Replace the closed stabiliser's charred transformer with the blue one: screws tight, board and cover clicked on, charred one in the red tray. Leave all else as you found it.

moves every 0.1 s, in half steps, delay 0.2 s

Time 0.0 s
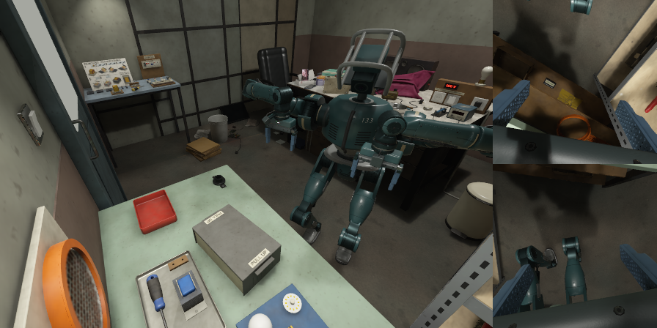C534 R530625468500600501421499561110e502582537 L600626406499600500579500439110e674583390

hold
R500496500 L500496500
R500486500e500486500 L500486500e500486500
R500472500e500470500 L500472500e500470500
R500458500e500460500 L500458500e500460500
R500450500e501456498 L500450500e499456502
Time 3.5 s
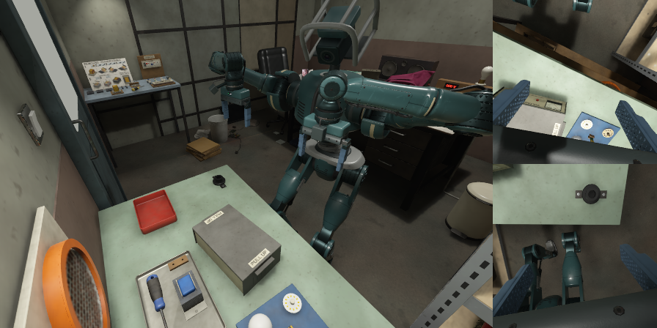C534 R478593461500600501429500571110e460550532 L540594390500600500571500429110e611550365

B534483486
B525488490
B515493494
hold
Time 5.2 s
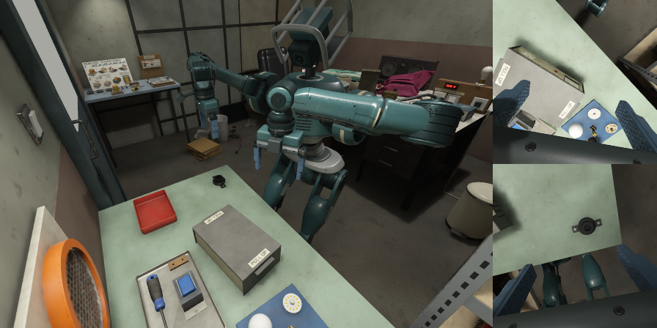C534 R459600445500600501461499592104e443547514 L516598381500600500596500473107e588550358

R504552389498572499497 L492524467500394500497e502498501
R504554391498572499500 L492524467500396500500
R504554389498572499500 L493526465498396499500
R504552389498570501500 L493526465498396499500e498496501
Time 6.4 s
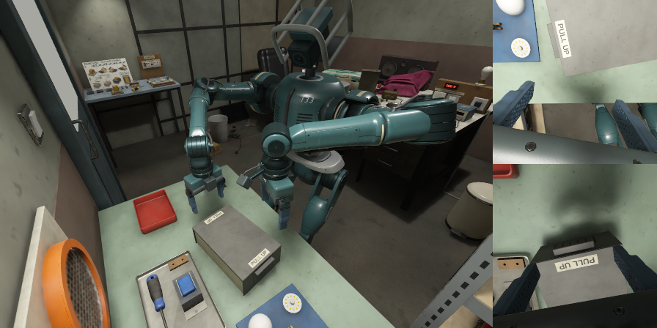C534 R461638392500600501573499568094e456564464 L511614359500600501451499587100e585550358

L492524467498396499496
L492524467498396499500
L492524467498396499496e489514495
L493524465500396500500e489516495
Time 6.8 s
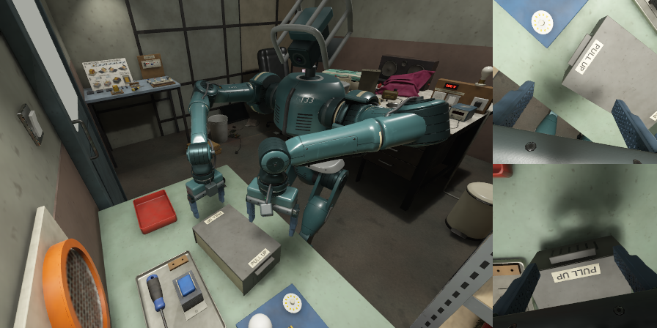C534 R461641392500600500573500568094e456565464 L509619351500600500404500527096e582551358

L495528466498398499500e489524493
L497538470498412499500
L502552476498428499500
L506562485499458502500
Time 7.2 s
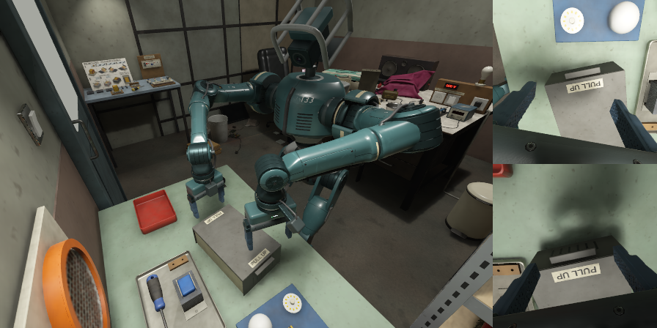C534 R461641392500600500573500568094e456565464 L507625344500600500412501453095e580556356

L510566492e503532490
L509552496e504532491
L506534500e506526493
L502514501e501514496
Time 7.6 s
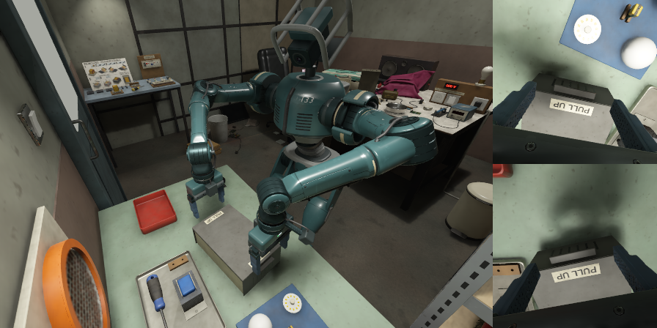C534 R461641392500600500573500569094e456565464 L509638341500600500427500431095e580562355

Le501506498
hold
hold
R494512500 L494506500498500499500
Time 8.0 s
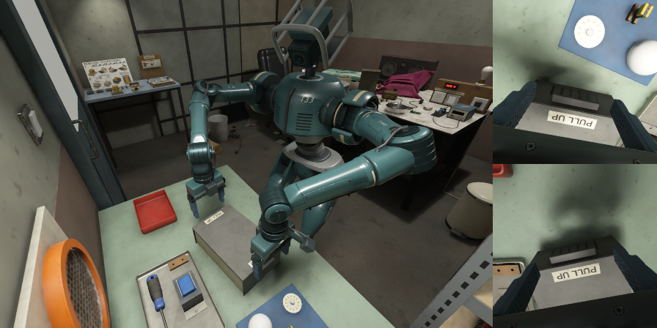C534 R461641392500600500573500568094e456565464 L509641341500600500427500432095e580564354

R489526503499500502500 L487514501
R489540503 L487530501
R494548500 L493540502501500498500
R501550496 L495546503
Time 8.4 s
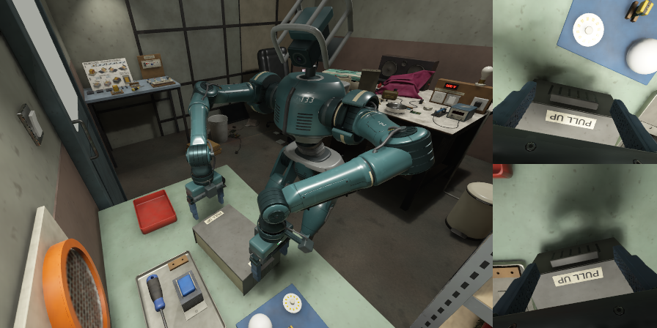C534 R460645393499600500573500569094e455567464 L507643341500600500427500432095e578565354

R506542493 L492542506
R506530493 L494532507
R505522497 L497522505
R501512498
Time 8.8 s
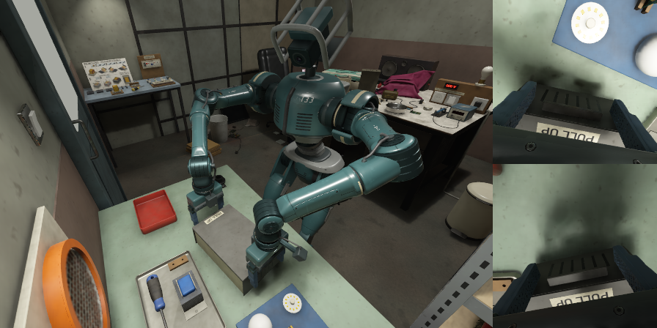C534 R460655392500600500573500569094e457573462 L506653342501600500427500432095e574569354

L500504500
hold
R500500500498500499461 L500500500500500500460
hold
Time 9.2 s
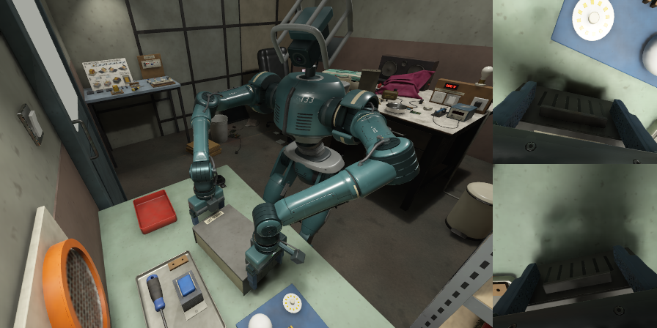C534 R460657392499600500573500569094e457574461 L506655342501600500427500431095e574570354

R500498500500500500500
hold
hold
hold
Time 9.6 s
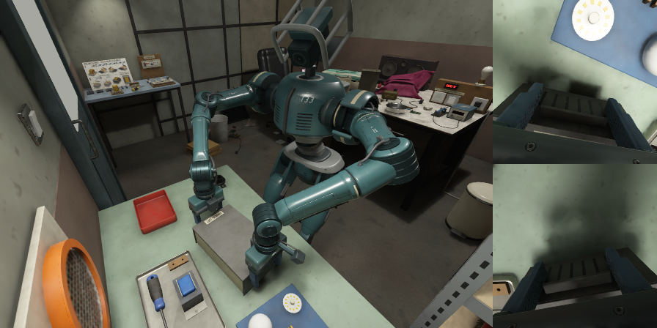C534 R460657392500600500573500569070e457574461 L506655342501600500427500431071e574570354

hold
hold
R500420500e500446508 L498420499
R500350500 L498350499
R501352502 L499350502
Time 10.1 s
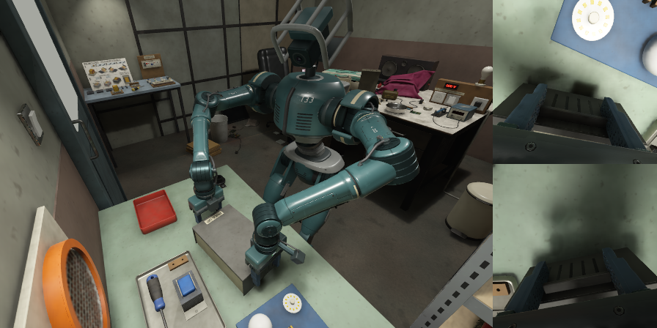C534 R460652391500600500573500569069e457570462 L506650342501600500427501432069e575568354

R505420503 L501418502
R499468498 L497466497
hold
hold
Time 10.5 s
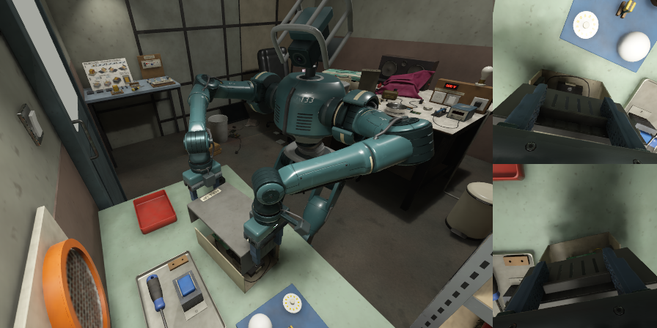C534 R460631391500600500573500568069e457559465 L506629342501600500427500432069e578559356

R502498501
R499500502 L498498501
R494498517500500500500 L488498513499500502500
R484498537500502500500 L475498531499502502500
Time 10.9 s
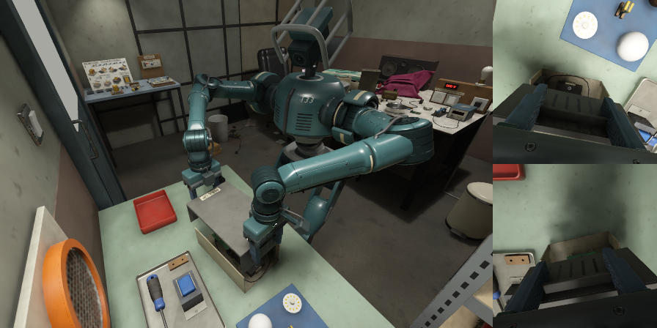C534 R460630392500600500573500568069e457559465 L506629342501600500427500432069e578559356

R471498565500506500500 L455496552499506502500
R461498585500510500500 L441496569502510501500e446488517
R456498598500510500500 L432498579502510501500
R456498598502510501500 L431496581501510502500
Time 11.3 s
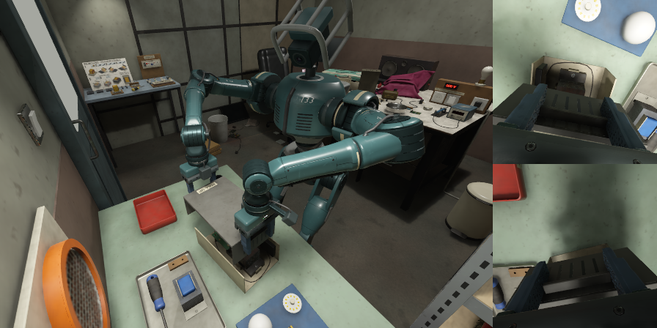C534 R454630404499600499577501564069e449556477 L497628353501600499423500436069e570558358

R456498596502510501500e472480590 L434496580501510502500
R456498598502510501500 L432496579501510502500
R458498599502510501500 L432496579501510502500
R456498598502510501500 L431498581501510502500
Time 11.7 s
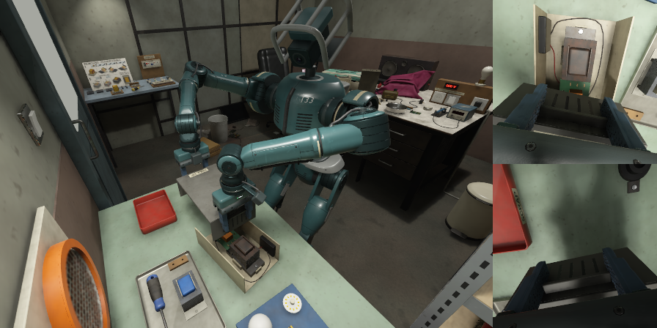C534 R445630426499600499582501557069e442552498 L483628370500600500418500443069e556557364

R456498598502510501500 L431498581501510502500
R458498597502510501500e493522597 L432498579499510502500
R458498597502510501500e497530598 L431498581499510502500
R459502595502510501500 L434500580499510502500
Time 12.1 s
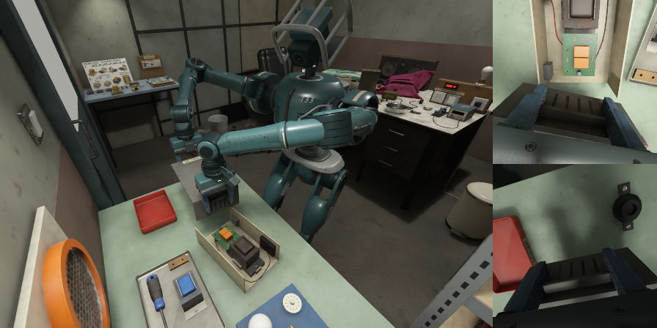C534 R435630447499600499587501549069e440555519 L468628388500600500413500451069e541559374

R464512582502508499500e506536578 L441512567499508502500
R470528567502508499500e505542559 L452528556499506502500
R480550544e502534532 L468550535499504502500
R488568524 L485568519
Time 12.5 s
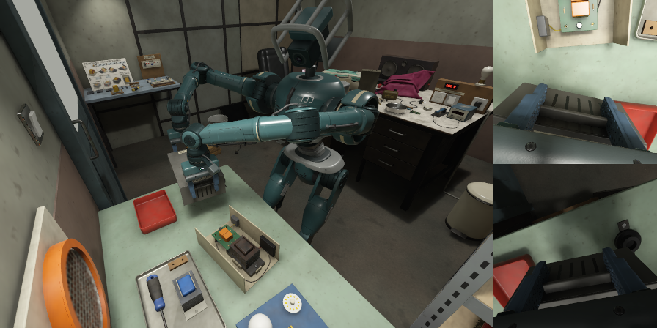C534 R428633464499600499591501542069e441562537 L456631404500600500409500458069e528563386

R494578507 L495578505
R498580501e489536485 L498580499
R499568502e491536487 L501566498
R499552502e494522490 L501550498
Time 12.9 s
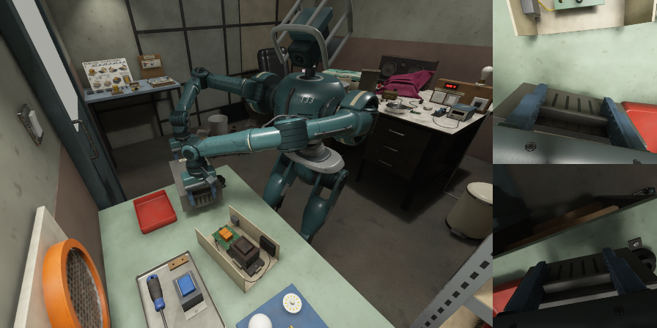C534 R426649467499600500591501542069e440569537 L453647406500600501409500458069e524573389

R499538502 L501536498
R500528500502500501523 L501528498498500499523
R500514500 L501512498
hold
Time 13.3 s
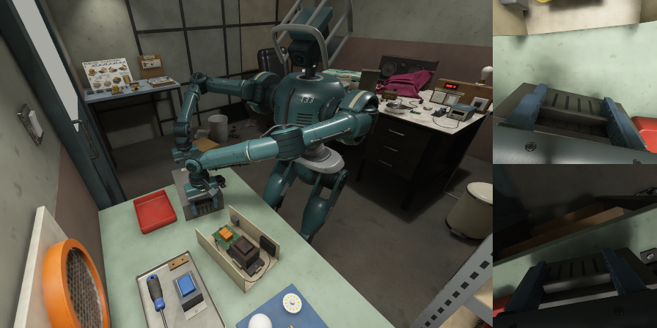C534 R426658467499600500591501542075e439573535 L453656406500600500409500458071e523579391

hold
L500500500
hold
hold
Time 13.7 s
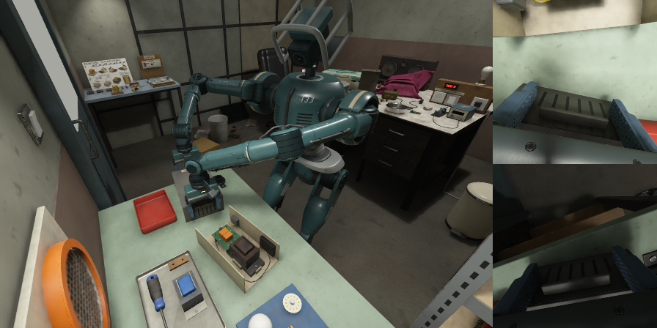C534 R426659467499600500591501542092e439573535 L453657406500600500409500458092e523579391

hold
R500484500 L500486500
R500462500 L500466500
R500430500 L500436500
R503408497501504498493 L501414498501500502493
R512418478499524498500 L510418484503496503500
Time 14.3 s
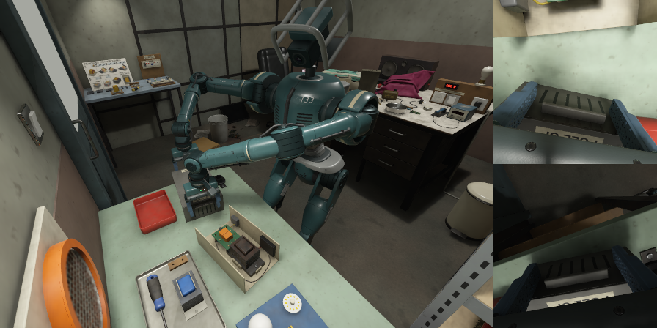C534 R426653467499600500591501542092e440571537 L453652406500600500409500458092e524574390

R520444456495546495483e496474474 L523436467505490503483
R530474433496568493500e490476450 L537466446511484507500
R536492416494586490486e488484435 L548488428514480510482
R540500409495594486500e490488429 L556500420516478510500
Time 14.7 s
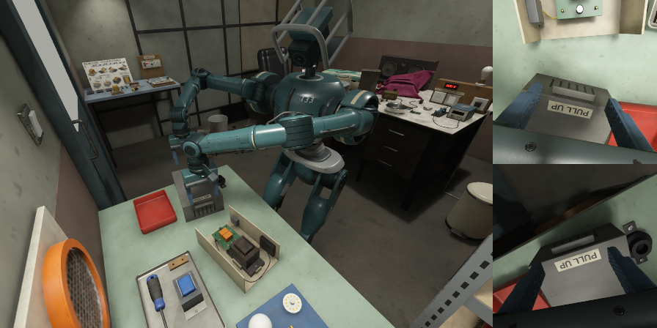C534 R429638461501600498598499519074e439565532 L457636401497600502411499454073e532565380

R540500411497594487486 L556500421516478510482
R540500411498594485500 L555500423514478510500
R540500411498594485486 L552502427514480508491
R540500411500594484500 L540508442513484505500
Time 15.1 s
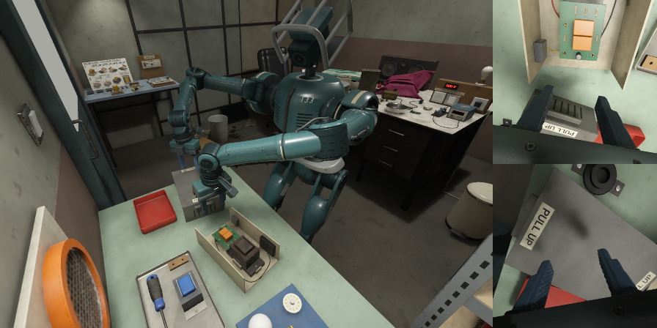C534 R437637442506600493588491453051e437563516 L468635384488598513420498440046e550565365

R539500413501592482486e509490426 L527514460509490504500
R539500413503592480500 L516520479504494501500
R540498411504592478486 L506520493
R539500413506590477500 L500512500
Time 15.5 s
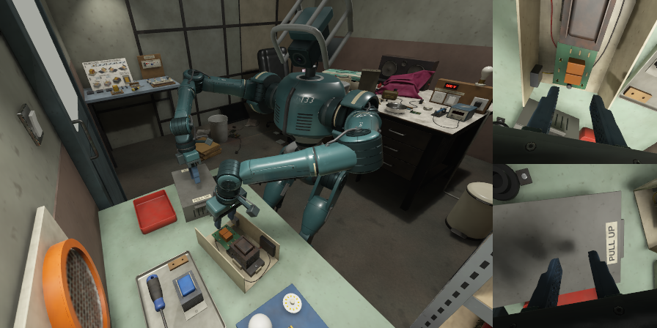C534 R446638423512598487535483408028e439562500 L476637373482596519427500432040e560568359

R539500413507592475489
R539500415508590475500 L500502500
R538500417508586475492
R529508435507568479500
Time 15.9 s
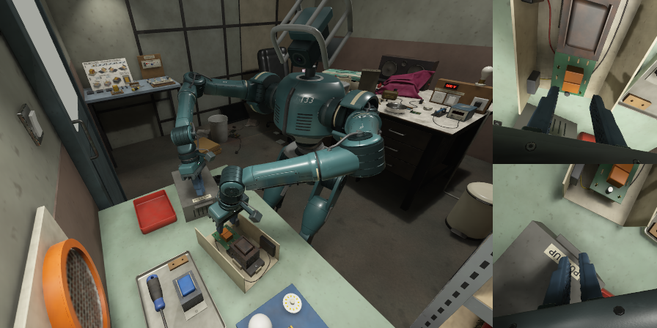C534 R454637403518597481466488407006e444562483 L476640373482597519427500431040e559569359

R520518456506546485500
R510522476504524493500
R502522492501508498500
R500514500
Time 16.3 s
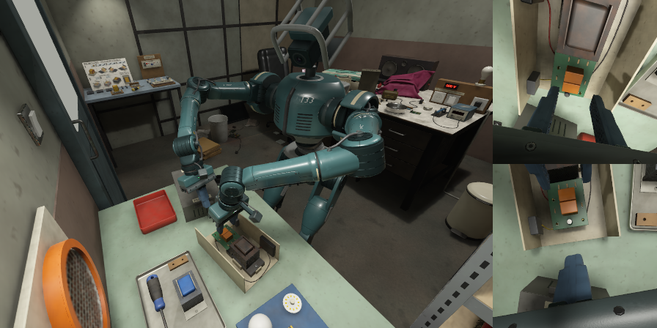C534 R460640391521595478428500430000e448565474 L476640373482597519427500431040e559569359

hold
hold
hold
R504516499 L499512504e498500501
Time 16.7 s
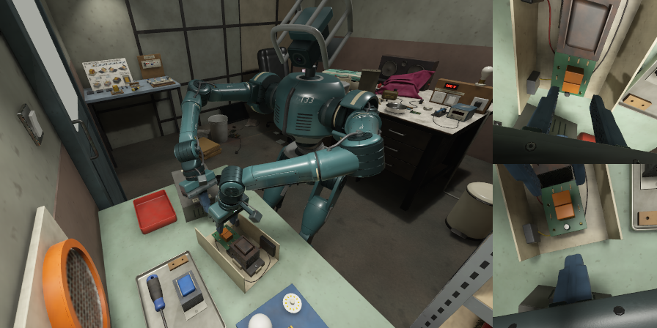C534 R460642390521595478427500432000e448566474 L476640373482597519427500431040e559569359

R510536494 L498524508e493504502
R517556490 L495534511e491510504
R520564489 L495540511
R520568487 L495542511
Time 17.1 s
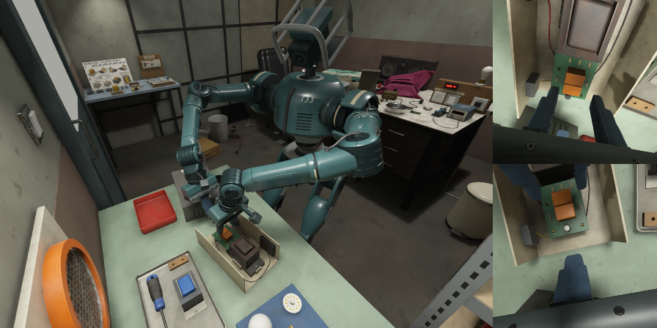C534 R462649389521595478427500431000e449570472 L476644374482597519427500431040e558570360

R516562486 L493538511
R513552489 L494534507
R508540492 L495524505
R503528495 L497514503
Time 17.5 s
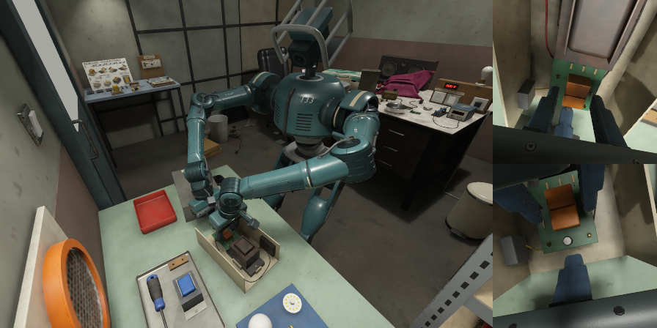C534 R466663387521595478427500431000e452578467 L474652376482597519427500431040e555574361

R501518498
hold
R502518501 L501502498500500500474
hold
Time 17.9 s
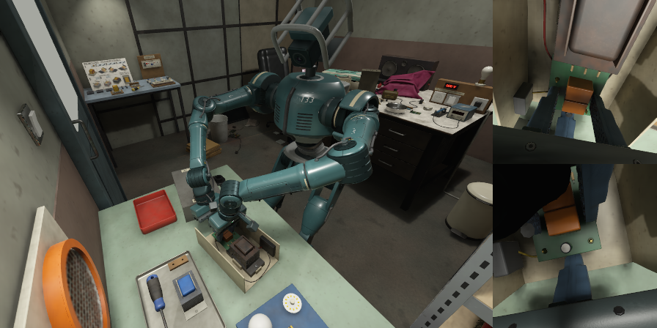C534 R466665386521595477427499431000e453580466 L474654377482597519427500431040e554575361

R502518501500498500500 L499500498
hold
hold
hold
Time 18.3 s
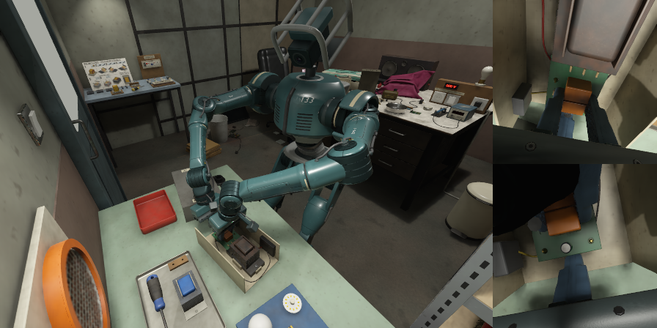C534 R466665386521595477428499431000e453580466 L474654377482597518427499431027e555575361

L500492500
L500484500
L500474500
L500466500
L500458500
L502470501
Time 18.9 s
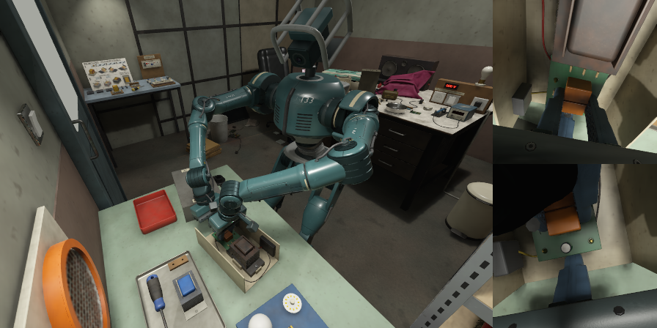C534 R467665386521595477428500431000e452580466 L474654377482597518428499431027e555574361

L498490499
hold
hold
hold
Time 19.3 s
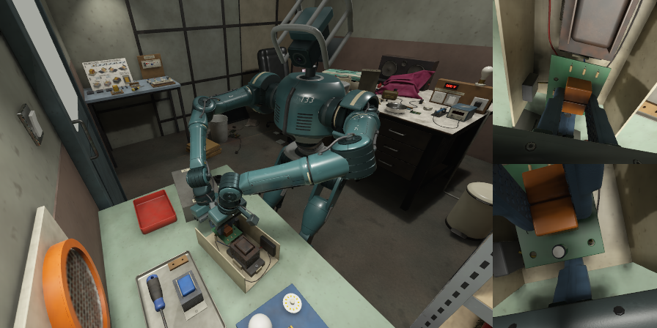C534 R467665386521595477428499431000e453580466 L474647377482597519427500431027e556572361

hold
L499502498
L499504498
L499504498
hold
L499502498
hold
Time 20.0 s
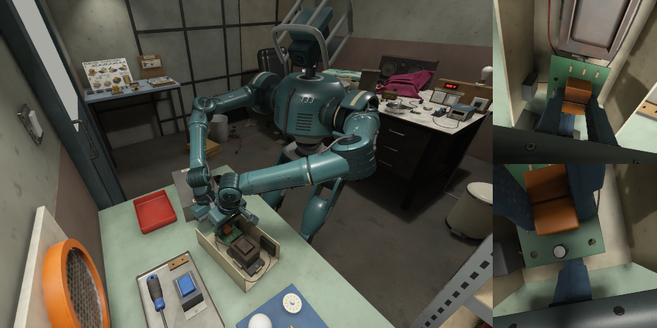C534 R467665386521595477428499431000e453580466 L474648377482597519427500431027e556572361

R499514502 L499498498
R497502505 L499484498
R494482509 L501468498
R488450515 L509450496
R485424519 L523442490
R487410517 L551458478
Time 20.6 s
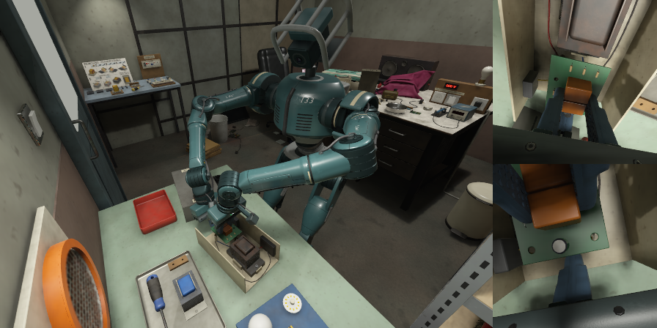C534 R466662387521595477428500431000e451576468 L474643376482597519427500431027e558569360

R489408518 L577482464502500501500
R488424545503496503500 L594496458
R486446577506494508500 L598500455
R481468605510492511500e478442575 L600500458
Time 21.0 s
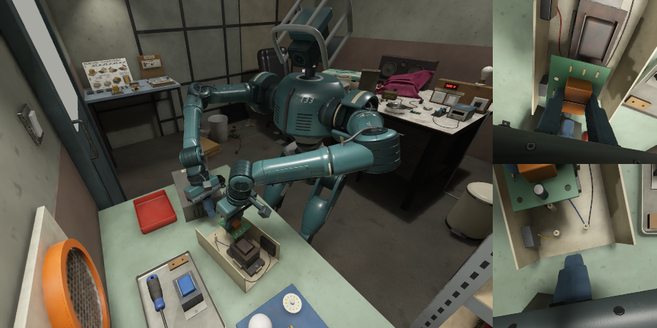C534 R463643392521595477428499431000e447564476 L487636370481596519427500431027e574565355

R480480617510490511500 L600500458
R481486621509488513500 L598500455
R480486623511488513500 L598500455
R479486627512488511500 L600500456
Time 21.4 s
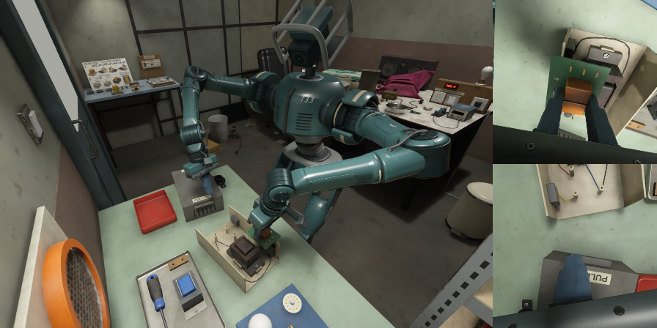C534 R459636414514598484433498426000e443553495 L509636361481596519427499431027e595567353

R480486625512488509500e491496605 L598502457
R480488623512488511500e490522611 L589512461e577514520
R479486619512490511500e496528609 L576526468
R481488605512492509500e502524594 L549554480
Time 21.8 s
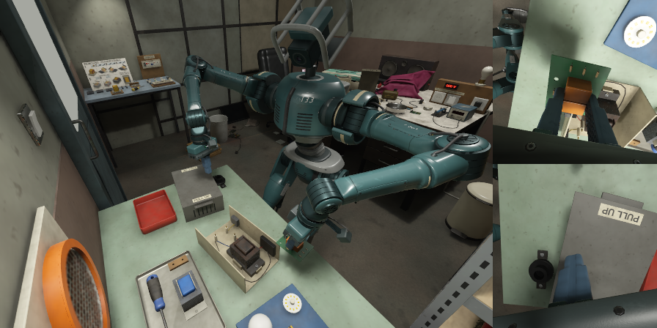C534 R455633441507599492440498420000e441552518 L530636351481596519427499431027e615570356

R484490585511492507500e505530578 L525582490
R489496557507494506500 L509594496
R493500535505496503500 L502590499
R497498518 L501570498
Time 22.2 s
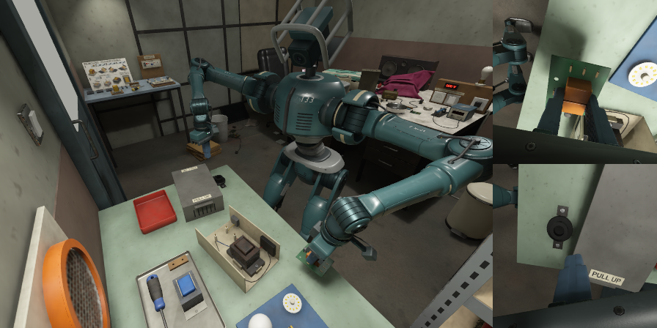C534 R452630461501600499445500417000e442558535 L539650347482596519427500431027e618574357

L500546500
L500526500
L500518500500500500515
hold
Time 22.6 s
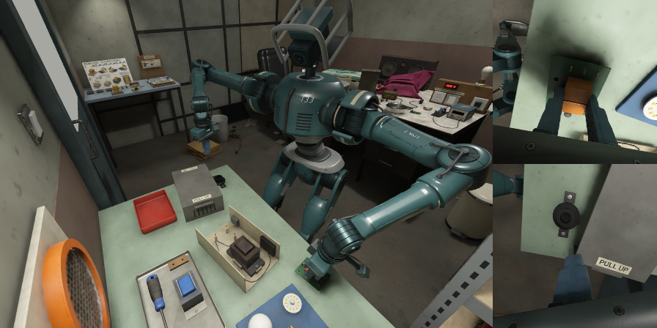C534 R451630465500600500446500416000e442558537 L539663347482596519427500431027e615577356

hold
hold
hold
hold
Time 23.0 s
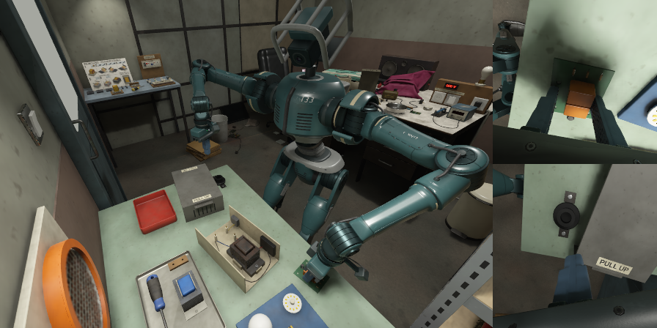C534 R451630465500600501446500416000e442558537 L539664347481596519427499431042e614578356

L502492499
L505476495
L508448492
L511426490
L506412491
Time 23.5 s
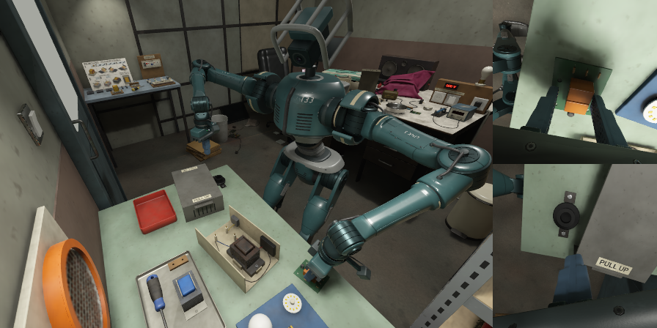C534 R451630464500600501446501416000e442558537 L540659346481596519427499431042e617577357

L501410496
L498422499
L500440500e505484503
L500458500e503486503
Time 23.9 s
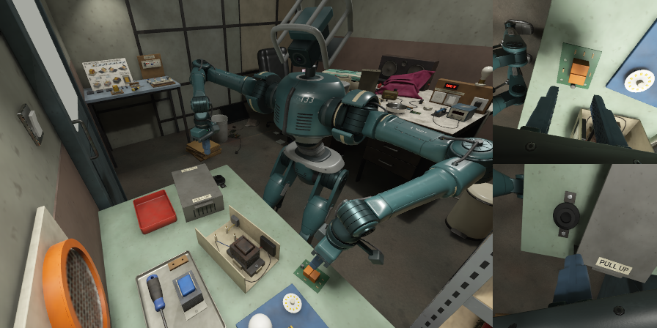C534 R451630465500600501446500416000e442558537 L541640345481596519427499431042e622574359

L500476500
L500490500
hold
L500500500
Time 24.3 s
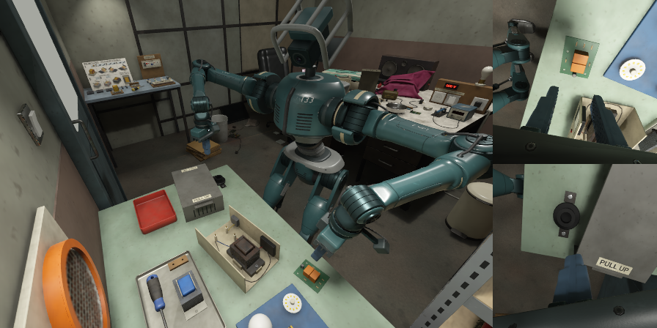C534 R451630464500600501446501416000e442558537 L541634345482596519427499431042e622572359

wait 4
L501498502
hold
hold
hold
B500500498
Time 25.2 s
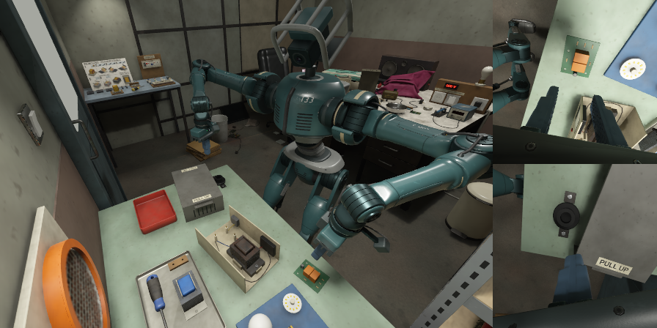C534 R451630465500600501446500416000e442558537 L542634345482596519427500431042e623572359

B500500492
B500500483
B499500473
B499500464
L500500500 B500500457
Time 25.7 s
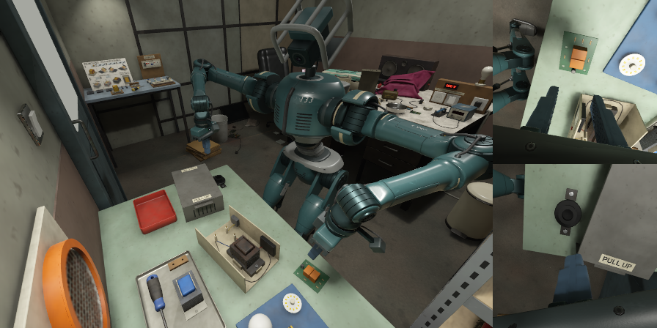C534 R451630468500600501443501418000e445558543 L537634346482596520425500434042e617572356

B500500449
B500500441
B500500435
B500500430
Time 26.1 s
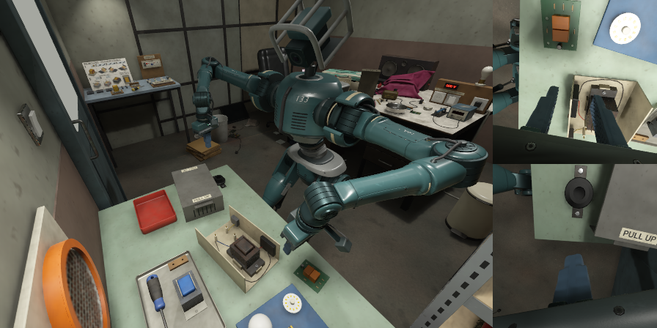C534 R450630484500600501432501427000e456558559 L518634350485596522416500445042e597572350

B500500427
B500500422
B500500421
B499500419
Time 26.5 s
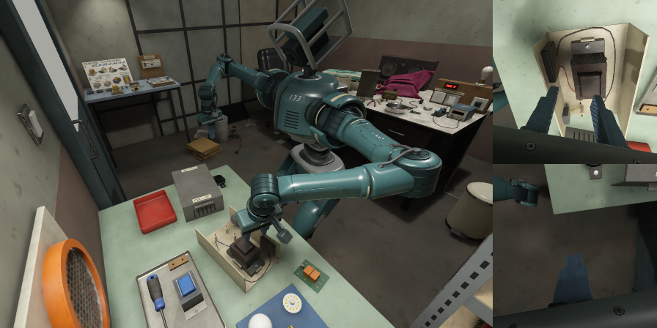C534 R454630508500600501418500443000e476558581 L491634363490596525406500465042e568572345

B499500419
R500500500 B500500419
B500500422
B500500424
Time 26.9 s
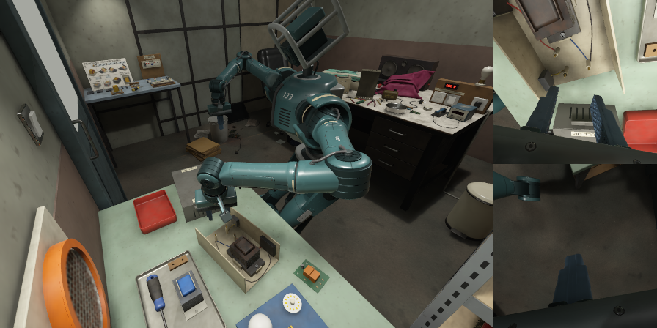C534 R464630534500600500406500465000e503558599 L465634384497596526401500489042e534572347

B500500429
B500500434
B500500439
B500500446
